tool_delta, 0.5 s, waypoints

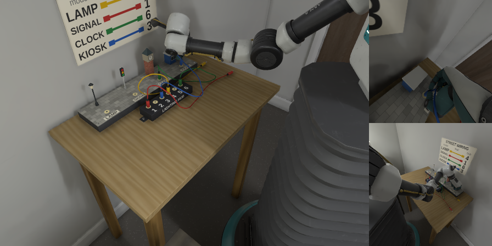R -20 576 997, -13 99 6, 43 0 90, 0, tips 17 34 106, 19 53 108, 6 43 74, -10 40 66, -21 39 59. Base. Camera 633, -1 69 73, 100 1 0

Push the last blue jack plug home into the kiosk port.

R497496508t502518491i503486490m500500495r500500495l501501496 B500500500
